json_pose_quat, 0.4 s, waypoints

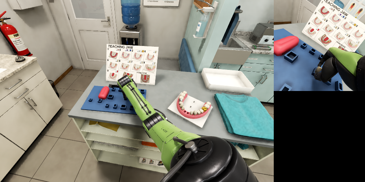R 641 -422 50, 4 5 -100, 68 -73 -1, 12, tips 15 27 124, 15 64 126, 6 44 74, -10 41 65. Base. Head -42 42. Camera 112 -56 663, 55 -50 -67, -67 -74 0
{"arm": {"position": [0.641, -0.422, 0.050], "rotation": [0.016, -0.931, -0.364, -0.028], "gripper": 0.012, "thumb": [0.015, 0.027, 0.124], "index": [0.015, 0.064, 0.126], "middle": [0.006, 0.044, 0.074], "ring": [-0.010, 0.041, 0.065]}, "base": [0.000, 0.000, 0.000], "head": [-0.732, 0.732]}

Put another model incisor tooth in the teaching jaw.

{"arm": {"gripper": 0.003, "thumb": [0.015, 0.031, 0.124], "index": [0.016, 0.056, 0.126], "middle": [0.006, 0.044, 0.075]}}
